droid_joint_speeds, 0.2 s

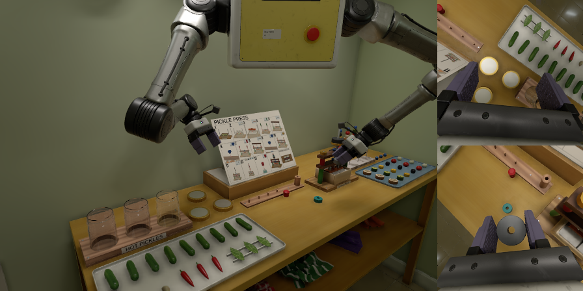R joints -21 72 -46 107 123 -22 67, 168 -330 194, 11 70 -71, 99 -15 0, 45. L joints -41 21 1 135 53 -104 76, 93 214 280, -35 -51 -79, -84 55 2, 94. Torso joints 741. Base. Camera -874 232 594, 95 -5 -31, -5 -100 0

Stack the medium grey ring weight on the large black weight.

[0.09, 0.52, 0.21, 0.33, 0.19, -0.21, 0.18, 0.62, 0.00, 0.00, 0.00, 0.00, 0.00, 0.00, 0.00, 0.00, 0.000, 0.000, 0.000, 0.00]
